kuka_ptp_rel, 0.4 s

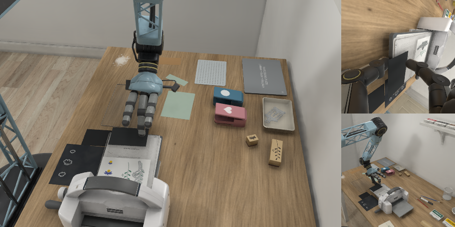R joints 5 78 32 111 89 -82 6, 543 10 829, 4 -76 -64, 4 -64 77, 30, tips 0 -28 176, 30 124 157, 0 26 178, -30 124 157. Torso joints 691. Camera 735 -637 1557, -12 70 -70, 99 15 -1

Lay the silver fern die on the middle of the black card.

PTP_REL {A1 0.12, A2 -0.67, A3 0.22, A4 0.52, A5 0.33, A6 -0.08, A7 -0.11}
GRIP(30.5)
